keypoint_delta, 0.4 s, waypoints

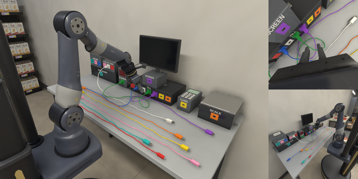R 41 442 910, 44 89 15, 32 0 -95, 28. Base. Camera 551, 0 44 90, 100 0 0

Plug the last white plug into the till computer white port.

R563507439527500452485499448 B500500500
